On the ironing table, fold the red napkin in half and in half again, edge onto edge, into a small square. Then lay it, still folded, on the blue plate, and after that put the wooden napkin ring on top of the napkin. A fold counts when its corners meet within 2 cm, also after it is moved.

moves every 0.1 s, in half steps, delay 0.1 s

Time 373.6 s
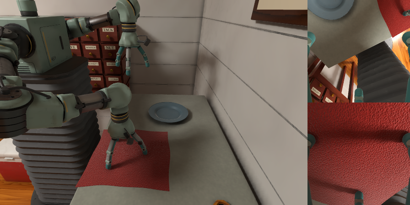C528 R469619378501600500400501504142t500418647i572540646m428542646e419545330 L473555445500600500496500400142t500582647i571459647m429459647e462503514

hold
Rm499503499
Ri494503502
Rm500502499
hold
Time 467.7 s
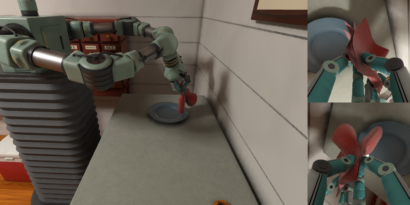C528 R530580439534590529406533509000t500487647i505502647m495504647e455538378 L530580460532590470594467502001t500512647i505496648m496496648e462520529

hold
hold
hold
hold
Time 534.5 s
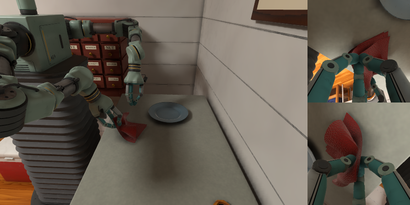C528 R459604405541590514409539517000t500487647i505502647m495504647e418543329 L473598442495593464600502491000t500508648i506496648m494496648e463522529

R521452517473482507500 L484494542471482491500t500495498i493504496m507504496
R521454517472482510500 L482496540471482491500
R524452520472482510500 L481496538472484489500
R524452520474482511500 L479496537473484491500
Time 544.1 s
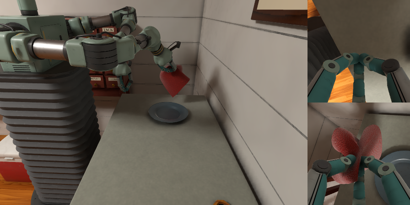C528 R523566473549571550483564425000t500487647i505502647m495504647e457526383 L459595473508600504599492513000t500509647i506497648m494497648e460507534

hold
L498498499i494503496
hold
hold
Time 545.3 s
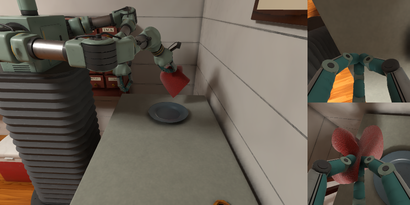C528 R523567472549571550483564425000t500487647i505502647m495504647e457526382 L459595473508600504599492513000t500508647i506497648m494497647e460507534

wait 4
L495518505502500491500
L492542510502500483500
L489564513500500477500
L490574515499500473500e511548480
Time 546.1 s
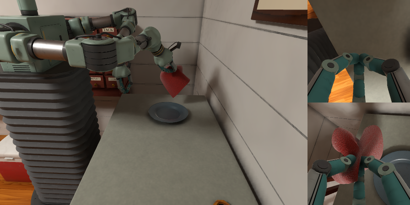C528 R523566472549571550483564425000t500487647i505502647m495504647e457526382 L458599474513599505598486512000t500508647i507497648m494497647e460508533

L490570515499500473500
L491560513500500475500m505504497
L492538508
L495518503
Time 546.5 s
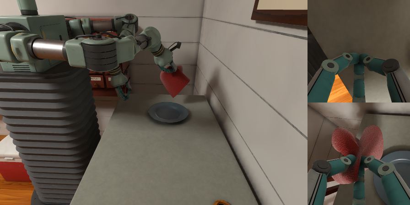C528 R523566472549571550483564425000t500487647i505502647m495504647e457526382 L458610476527596504595473513000t500508647i507497648m494497647e462516530

hold
hold
hold
R496506516
R496514532
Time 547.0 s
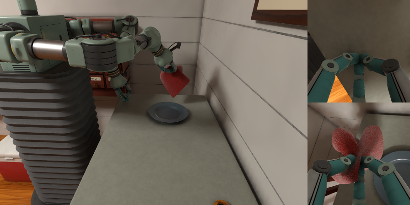C528 R523567472549571550483564425000t500487647i505502647m495504647e457526382 L458612477529596504595471513000t500508647i507497648m494497647e462518529

R494524545
R494528547 Lt500497498
R493538535 Lm504504497
R493546514
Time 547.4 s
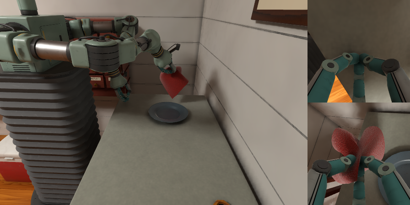C528 R523570478549571550483564425000t500487647i505502647m495504647e458528388 L458612477529596504595471513000t500508647i506497648m494497647e462518529

R490542486
R486530462502500499500
R484518446
R482512441504500499500 Li496503497
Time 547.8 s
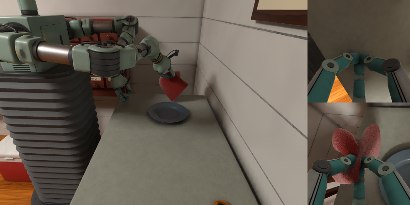C528 R522577478549571550483564425000t500487647i505502647m495504647e458533387 L458612477529596504595471513000t500509647i506497647m493497647e462518529

R482514441e485512444
R483520443504498499500
R485524444506500498500
R485528446
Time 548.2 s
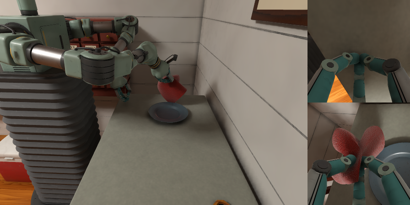C528 R519580469550570552484566426000t500487647i505502647m495504647e455535377 L458612477529596504595471513000t500509647i507498647m494497647e462518529

R485530446506500498500
R486532448506500498500
R486532448508500498500
R487534450508500498500 Li495503497
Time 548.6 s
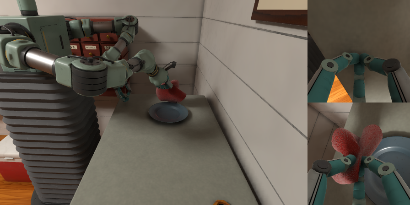C528 R517585460550568554484568429000t500487647i505502647m495504647e451540368 L458612477529596504595471513000t500509647i507498647m494497647e462518529

R489536451508500498500 Lt500496498
R489538453508500500500
R490540455510500499500
R490542455510500497500
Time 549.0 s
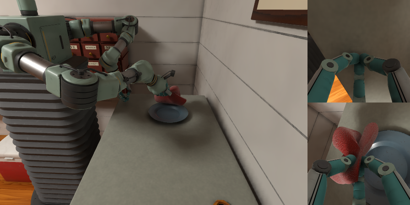C528 R516592451551565557485572432000t500487647i505502647m495504647e446546360 L458612477529596504595471513000t500509647i507498647m494497647e462518529

R490544455512500497500
R491542457512500497500
R490540461512500497500
R491534465510500497500
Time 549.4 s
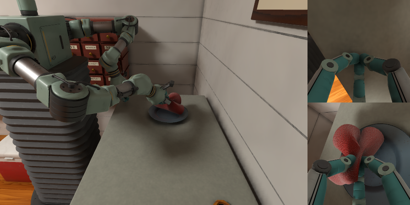C528 R514599444551560561486576437000t500487647i505502647m495504647e440553354 L458612477529596504595471513000t500509647i507498647m494497647e462518529

R493528473508500498500
R494522479506500498500
hold
hold
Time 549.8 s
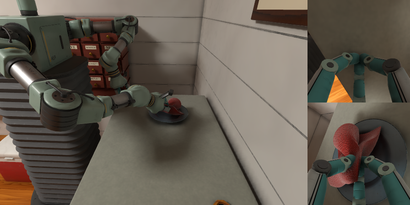C528 R514605439552557564487579441000t500487647i505502647m495504647e436556351 L458612476529596504595471513000t500509647i507498647m494497647e462518529

hold
hold
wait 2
R495496505
hold
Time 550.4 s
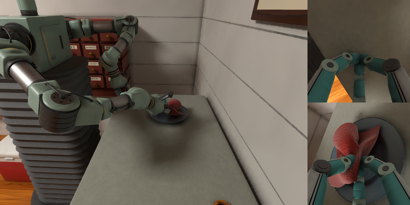C528 R514606438552556564487580441000t500487647i505502647m495504647e435557350 L458612477529596504595471513000t500509647i507498647m494497647e462518529

hold
hold
hold
R493502496502502499500
R487506489504504499500 Lt500497498
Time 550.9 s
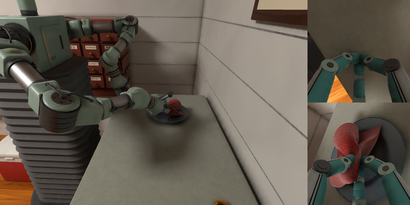C528 R513605438552556564487580441000t500487647i505502647m495504647e435557350 L458612477529596504595471513000t500509647i507498647m494497647e462518529

R483510484508506498500
R483512482507508496500 L496498501
R483512482507510496500
R481512484508508498500
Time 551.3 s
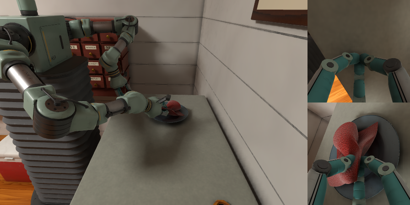C528 R511608435555553564486582444000t500487647i505502647m495504647e432560348 L457612476529596504595471513000t500509646i507498647m494498647e462518529

R481510484508508498500
R482508486508506498500
hold
hold
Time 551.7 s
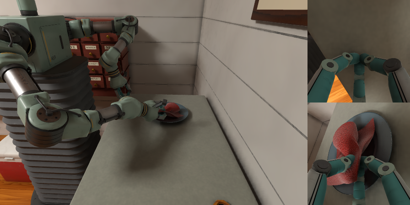C528 R509610433559550564484585449000t500487647i505502647m495504647e426565346 L457612477529596504595471513000t500509646i507498647m494498647e462518529

hold
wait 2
Rt500495498i501501499m499500499
Rt500488500i502502500m498500500
Rt500487500
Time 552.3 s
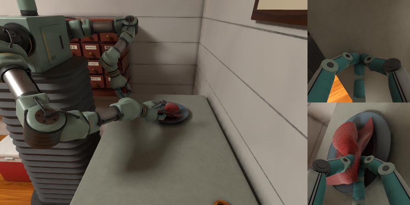C528 R509610432559549564484585449003t500485646i506502647m494503647e425566346 L457612477529596504595471513000t500509646i507498647m494498647e462518529

Rt500483502
Rt500482501m500500499
Rt500482500
hold
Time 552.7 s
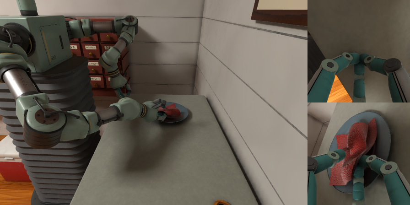C528 R509610432559549564484585449020t500464647i507504647m493504647e425566346 L457612476529596504595471513000t500509646i507498647m494498647e462518529

hold
hold
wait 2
L510480499499500502500i496502497
L524460498497500505500t500501499i501500498m499500498
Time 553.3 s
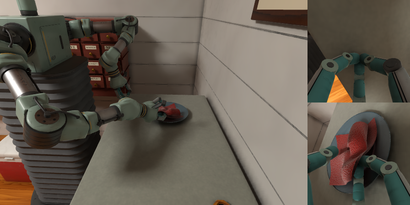C528 R509610432559549564484585449026t500455647i507504647m492504647e425566346 L457612476529596504595471513000t500509646i507498647m494498647e462518529

L546436494498498509500t500509500i510494500m490495500
L564426491497500511500t500513500i515491500m485492500
L586432487495500512500t500512501m486492501e486450526
L602448487493500512500
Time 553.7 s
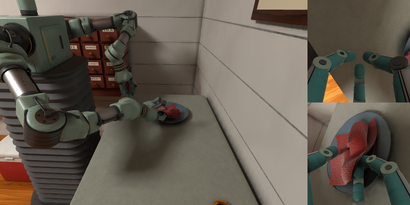C528 R509610432559549564484585449026t500455647i507504647m492504647e425566346 L466602475524597503596476513020t500519646i516492646m484493646e461512533

L614468484492500510500m497497500
L620484484492500508500i500499500
L622494484491502506500
L620500484491502506500
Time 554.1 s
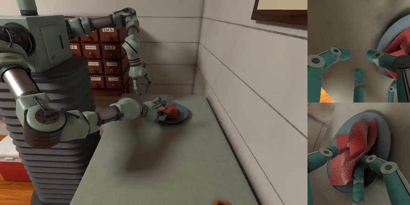C528 R509610432559549564484585449026t500455647i507504647m492504647e425566346 L485598472518598499597483514032t500523647i521489646m479489646e460508535

R496496501 L620500484491502505500m501500500
L620500484491500505500
L618498485492500502500i499500500
L612498484492500502500
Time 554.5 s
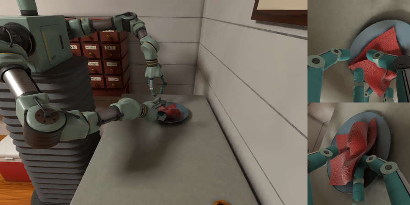C528 R509610432559549564484585449026t500455647i507504647m492504647e425566346 L505598469514599495598487514031t500523647i521488646m480488646e462513530

L594498487494502502500
L572498491494500502500
L543498497
hold
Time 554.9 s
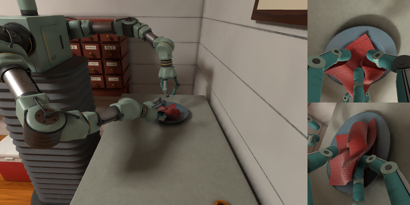C528 R509610432559549564484585449026t500455647i507504647m492504647e425566345 L521598467512599491598490514030t500523647i520488646m480489646e464519520

hold
hold
hold
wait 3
L497498503
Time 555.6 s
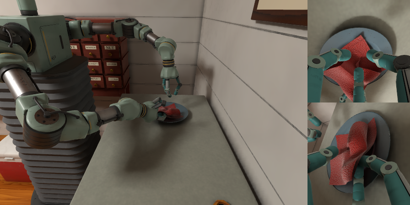C528 R509610432559549564484585449026t500455647i507504647m492504647e425566345 L522598467512599491598489515030t500523647i520488646m480489646e464521518

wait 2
Rt500516501
Rt500510504 L497496503
Rt500510504
Rt500513501
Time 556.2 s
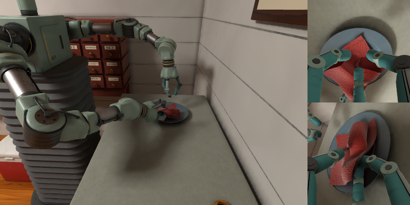C528 R509610432559549564484585449019t500465649i507504647m492504647e425566345 L522598467512599491598489515030t500523647i520488646m480489646e464521518

Rt500518498
Rt500519497
Rt500519496
Rt500514496
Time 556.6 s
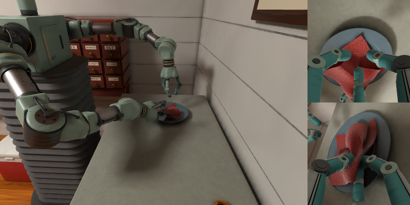C528 R509610432559549564484585449007t500484648i507504647m492505647e425566345 L522598467512599491598489515030t500523647i520488646m480489646e464520518

hold
hold
hold
hold
L495504495499490502500t500495500i497502500m503502500
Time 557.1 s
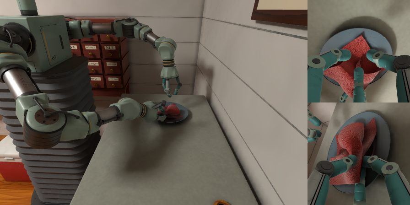C528 R509610432559549564484585449007t500489648i508507648m491508648e425566345 L522598467512599491598489515030t500523647i520488646m480489646e464520518

L493512489497478503500i496502500m504502500
L491518484495470505500t500494500m504502500
L491518482495466505500t500494500i496502500m504502500
L491518482493464506500t500494500i496502500m504502500
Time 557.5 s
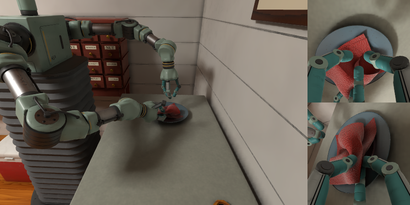C528 R509610432559549564484585449007t500489648i508507648m491508648e425566345 L522601465511599490596492526021t500518647i517490646m483490646e464522517

L489518482493464506500t500494500i496502500m504502500
L489520482493464506500t500494500i496502500m504502500
L489518482493464506500t500494500i496502500m504502500
L491518482495464503500t500494500i496502500m504503500
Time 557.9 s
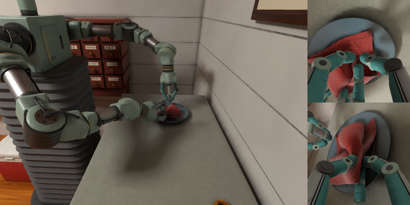C528 R509610432559549564484585449007t500489648i508507648m491508648e425566345 L520604461510599489589496546010t500510647i512493647m488493647e464525514

L491516484495468503500t500495500i496503500m504503500
L493510489497478503500i496503500m504503500
Li496503500m505503500
Li495503499m505503499
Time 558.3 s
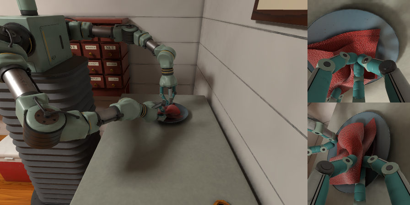C528 R509610432559549564484585449007t500489648i508507648m491508648e425566345 L520607459509599488580500560001t500506648i509495647m491495647e464528512

Lt500496498i497502498m504502498
Lt500494497i494503497m506503497
hold
Lm505503497
hold
Rt500503499i495494499m505494499 L494504502
L494514500
Ri494494499m506493499 L494526500
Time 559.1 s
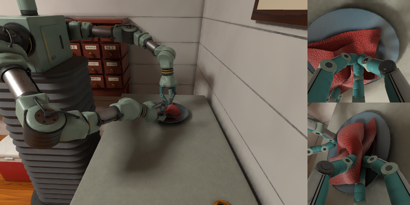C528 R509610432559549564484585449006t500488648i507506648m492508649e425566345 L520607458509599488579500561000t500505647i507495647m493495647e464528512

Rt500506497i496496497m504494497 L493532498t500489495i490507494m511507494
Rt500517492i483489488m516487488 L494532500499500498500t500480488i478514483m522514483
Rt500527484i472483476m527481476 L494528500t500471480i468519471m532519471
Rt500532479i466479467m533478467 L494522500t500472479i469519470m532519470
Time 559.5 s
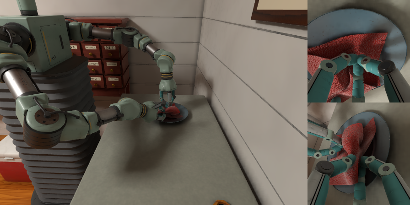C528 R509610432559549564484585449002t500488648i505504648m495506648e425566345 L519613458509599488579500561000t500504647i506495647m494495647e464531511

hold
hold
Lt500473480
Li470520471
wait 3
L497498503
L497500503
L497502503
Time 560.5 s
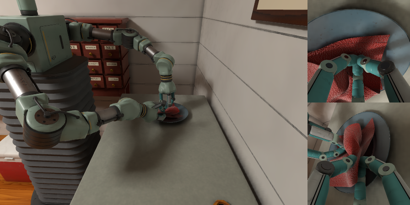C528 R509610432559549564484585449001t500489648i505504648m496506647e425566345 L519615458510599488579500561000t500503647i505495646m495495646e464533511

hold
hold
L497500503
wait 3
L499500504498502501500
L502500508498506501500
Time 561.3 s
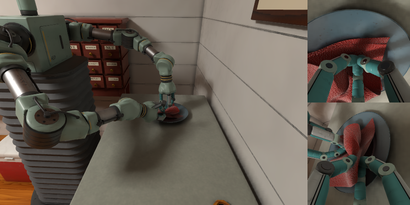C528 R509610432559549564484585449001t500489648i505504648m496506647e425566345 L519616458510599488579500561000t500503647i505495646m495495646e464534510

L506500513498510501500
L509500516500512500500
L510500516500512500500
L510500516500512500500
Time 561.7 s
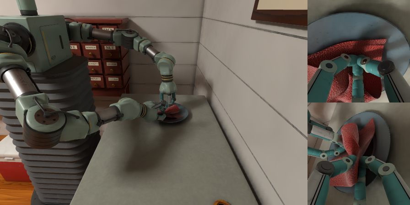C528 R509610432559549564484585449001t500489648i505504648m496506647e425566346 L520616459509599487582500557000t500503647i505495646m495495647e464534511

L510500516500514500500
L511500518500514500500
L509500518500514500500
L510500520500514500500
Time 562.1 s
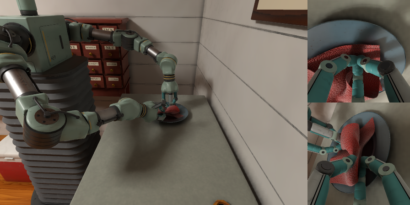C528 R509610432559549564484585449001t500489648i505504648m496506647e425566346 L522616460507599486586501551000t500503646i505494646m494495647e463535509

L512500522501514498500
L513500524501514498500
L510500522501512498500
hold
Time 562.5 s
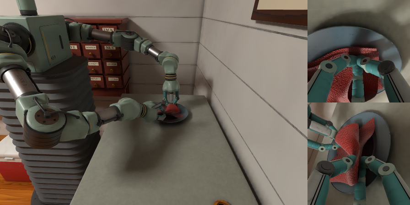C528 R509610432559549564484585450001t500489648i505504648m496506647e425566346 L524615462506599485590501543000t500503646i504494646m494495647e463536509

hold
hold
hold
Rt500516490i481488485m517487487
Rt500491498i502500499m497498500
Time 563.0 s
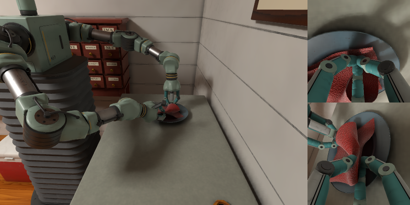C528 R509610432559549564484585450001t500489648i505504648m496506647e425566346 L525615463506599485592501540000t500502646i505494646m494494647e463536508

hold
Rt500489499
Rt500484501
Rt500483501
